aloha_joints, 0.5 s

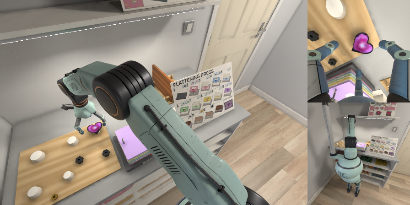R joints -24 47 68 -2 59 84, 569 260 960, 0 1 -100, 52 -86 0, 106, tips 0 -60 147, 53 30 147, -53 31 147. Torso joints 308. Base. Head -27 46. Camera 40 174 1561, 62 -31 -72, -45 -89 0
[-0.423, 0.828, 1.192, -0.039, 1.028, 1.468, 0.74, 0.000, -0.060, 0.147, 0.053, 0.030, 0.147, -0.053, 0.031, 0.147, 0.308, 0.000, 0.000, 0.000, -0.469, 0.806]

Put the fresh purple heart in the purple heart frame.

[-0.413, 0.912, 1.178, -0.040, 0.960, 1.462, 0.52, 0.000, -0.047, 0.147, 0.039, 0.022, 0.147, -0.037, 0.022, 0.147, 0.308, 0.000, 0.000, 0.000, -0.469, 0.808]
